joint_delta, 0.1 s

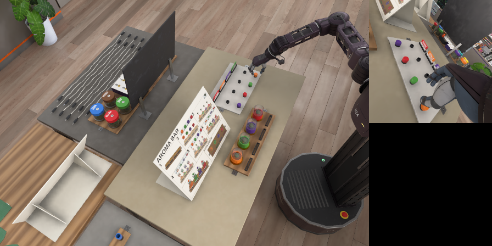R joints 87 95 -103 105 73 -39 21, 423 -446 83, 1 0 -100, 100 -5 1, 32, tips 13 17 104, 20 62 105, 5 62 105, -8 34 55, -18 33 50. Torso joints 666. Base. Camera 798 572 1201, 3 -55 -83, -99 7 -8

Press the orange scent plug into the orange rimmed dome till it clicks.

R493508469435572552397501t500500500i500500500m500500500r500500499l501500500 T498 B500500500
